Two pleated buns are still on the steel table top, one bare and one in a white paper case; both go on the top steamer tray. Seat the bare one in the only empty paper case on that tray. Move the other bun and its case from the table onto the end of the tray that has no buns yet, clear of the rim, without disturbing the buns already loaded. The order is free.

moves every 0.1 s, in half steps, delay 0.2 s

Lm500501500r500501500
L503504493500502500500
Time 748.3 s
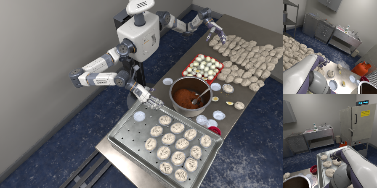C556 R500738401573567516533486407096t515488623i521606624m504606625r487607622l472604602e381734442 L608757523478548415403492521096t515512623i521394624m504394625r487393622l472396602e574801612

L507510481501504497500
L517520459501510495500
L529532436504516491500
L538542419504524488500
L540548415504530484500
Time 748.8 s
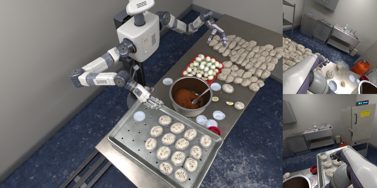C556 R500738401573567515533486407096t515488623i521606624m504606625r487607622l472604602e381734442 L612760516474550418404495527096t515512623i521394624m504395625r487394622l472396602e576801609

L539548418505532481500
L537548422505532481500
L533548427506534482500
L532552429506534482500
L530554433505532481500
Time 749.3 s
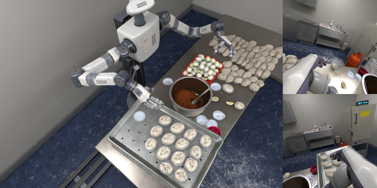C556 R500738401573567515533486407096t515488623i521606624m504606625r487607622l472604602e381734442 L620773497460559430415506553096t515512623i521394624m504395625r487394622l472396602e582799596

L529558436505532481500
L527564437505532481500
L529574436507532481500
L527584437506530482500
L525592441504528484500
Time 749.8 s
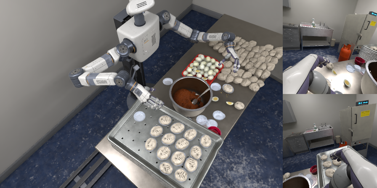C556 R500738401573567515533486407096t515488623i521606624m504606625r487607622l472604602e381734442 L627789481452569446436515575096t515512623i521394624m504395625r487394622l472396602e586795581

L521598450504520488500
L517596459
L513578471501502497500
L507556481
L505530492
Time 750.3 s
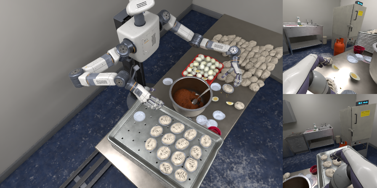C556 R501738401573567516533486407096t515488623i521606624m504606625r487607622l472604602e381734442 L632812469450574455449517584096t515512623i521394624m504395625r487394622l472396602e585793566

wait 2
L500500500
hold
L500504500
L500516500
L502530499
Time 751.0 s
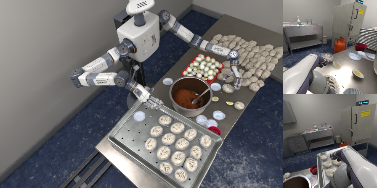C556 R500738401573567516533486407096t515488623i521606624m504606625r487607622l472604602e381734442 L633816468451574455449517584096t515512623i521394624m504395625r487394622l472396602e585794564

L502544499
L502550499
L500546500
L500530500
L500514500
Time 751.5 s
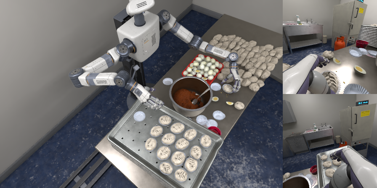C556 R500738401573567516533486407096t515488623i521606624m504606625r487607622l472604602e381734442 L633825468451574455449517584096t515512623i521394624m504395625r487394622l472396602e583795562

hold
hold
Lt500494501i500506501m500507500r500507500l500505503
Lt500489501i500512501m500512500r500512500l500509505
Lt500486501i500514501m500512500r500512500l500509504
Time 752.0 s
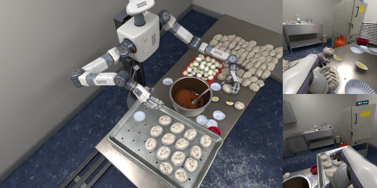C556 R500738401573567516533486407096t515488623i521606624m504606625r487607622l472604602e381734442 L633828468451574455449517584096t515511623i521396625m504396625r487396622l472396603e583795562

Lt500487500i500512500m500512500r500512500l501510504
Lt500488500i500511500m500512500r500512500l501508503
Lt500489500i500510500m500512500r500511500l500511502
Lt500496500i500501500m500501500r500505500l500507501
Lt500496500i500499500m500501500r500504500l500505500
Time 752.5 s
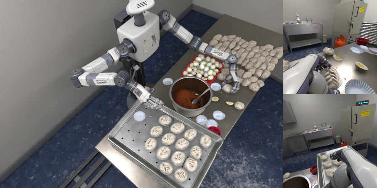C556 R500738401573567516533486407096t515488623i521606624m504606625r487607622l472604602e381734442 L633827468451574455449517584062t515492624i521416626m504414626r488416622l473412609e583795562

Lt500496500i500499500r500503500l500502500
hold
L500498500
L500492500
L500480500
L502460499m500502500
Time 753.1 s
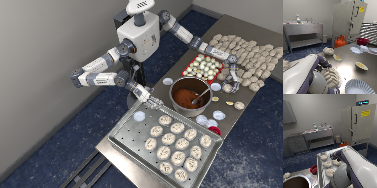C556 R500738401573567516533486407096t515488623i521606624m504606625r487607622l472604602e381734442 L633827468451574455449517584060t516490624i521416626m504414626r488419622l472418610e583795562

L502440499i500501500
L500424500r500501500l500501500
L498422501
L501438502t500497500m500502500
L500460500r500501500
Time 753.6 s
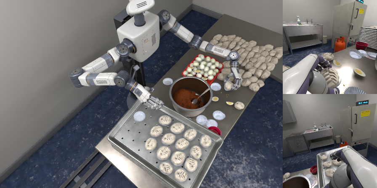C556 R501738401573567516533486407096t515488623i521606624m504606625r487607622l472604602e381734442 L633815468451574455449517584059t516490624i521417626m504414626r487420622l472418610e585793564

L500482500500500500500
Li500501500
L500500500r500501500l500501500
Lm500502500
Lt500497500
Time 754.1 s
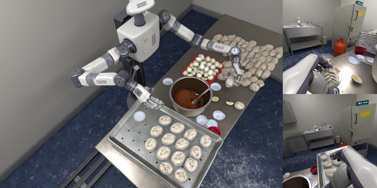C556 R501738401573567516533486407096t515488623i521606624m504606625r487607622l472604602e381734442 L633807468451574455448517584058t516489624i521418626m504415626r487421622l472420610e586792564

R500496500 L500496500r500501500
R500486500e500486500 L500486500e501486502
R500472500e500470500 L500470500e501472502
R498458501e500460500 L500456500m500502500r500501500e501460502
R498448501e502462496 L499448503i500501500e501456502
R500446500e502460496 L501446502e501454502
R500456500e502458499 L500456500t500497500m500502499r500501500l500501500e500458500
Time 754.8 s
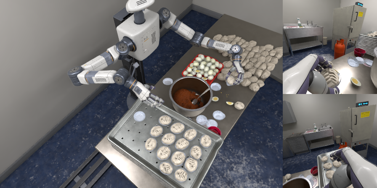C556 R500730401573567516533486407096t515488623i521606624m504606625r487607622l472604602e382728442 L633799468451574455449517584057t516489624i521418626m504415626r487421622l472420610e587785565

R500462500e500458500 L500460500r500502500e500460500
R500462500e498460501 L500462500e498460501
R500458500e500458500 L500458500m500502500e500458500
R500456500e500458500 L500458500e500458500
R500460500e500458500 L500458500e498458501
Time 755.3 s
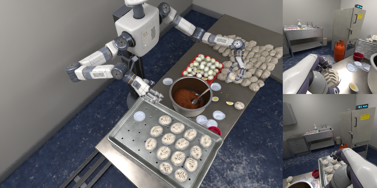C556 R501719401573567516533486407096t515488623i521606624m504606625r487607622l472604602e382717441 L633789468451574455448517584056t516488625i521419626m504416625r487422622l472420609e587774565

R500458500e500458500 L500456500t500497500e498458501
R500458500e498458501 L500458500e498458501
R500460500e498458501 L500458500i500501500e498458501
R500458500e498458501 L500458500l500501500e498458501
R500458500e498456501 L500458500e498458501
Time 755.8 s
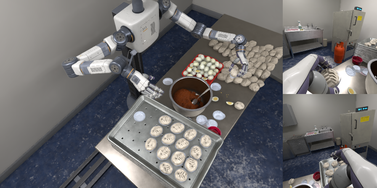C556 R501709401573567516533486407096t515488623i521606624m504606625r487607622l472604602e382707441 L633778468451574455448517584055t516488625i521419626m504416626r487422622l472420609e587764565

R497466499e498456504 L500466500t500497500m500502500e498460501
R497480499e496464505 L500480500e497470502
R500492500e497484502
Re498494501
Lt499497500
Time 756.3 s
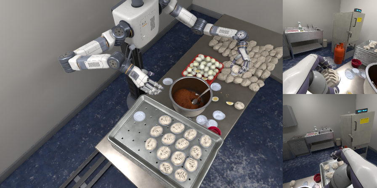C556 R500702401573567515533486407096t515488623i521606624m504606625r487607622l472604602e381698442 L633771468451574455449517584054t516487625i521419626m503417626r487422622l472421609e586755565

R500500500 L500498500
hold
Lm501502500r500502500
Li500501500 B500500496
Lt500497500l500501500 B500501488
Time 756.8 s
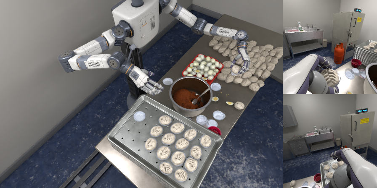C556 R501702401573567516533486407096t515488623i521606624m504606625r487607622l472604602e381697442 L633771468451574455449517584054t515487625i521419626m504417626r487422622l472421609e586755565

B500502477
Lt500496500m500502500 B500503467
B500503459
Lt500497500l500501500 B500503451
Lr501502500 B499504443
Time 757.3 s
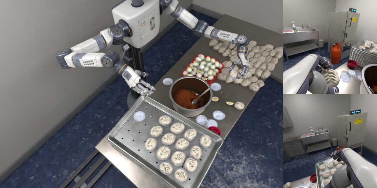C556 R487702400574567509524486404096t515488623i521606624m504606625r487607622l472604602e372697452 L625771454447574459457517589052t515486625i521420626m504418626r487423622l472422609e588755554

Lt500498499 B499505436
B499506431
B499506426
Lt500498500 B499506424
B497506421
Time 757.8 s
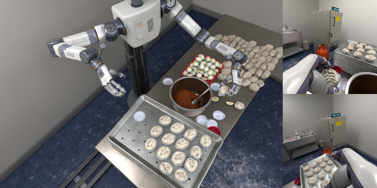C556 R450702402574567490500486401096t515488623i521606624m504606625r487607622l472604602e352697481 L598771420438574474480517596052t515487624i521420626m504418626r488424622l472423609e586755527

B497506419
B497506419
Lt500498500 B497506422
B497506423
B496504427
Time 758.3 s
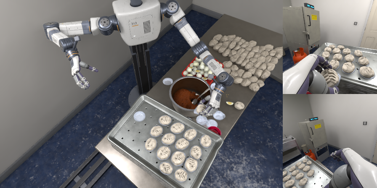C556 R404702420567567467468486407096t515488623i521606624m504606625r487607622l472604602e338697522 L550771389433574495512517598053t515487624i521420626m504418626r488424622l472423609e575755497

B496504432
B497504437
B497503445
B497502453
B498502461
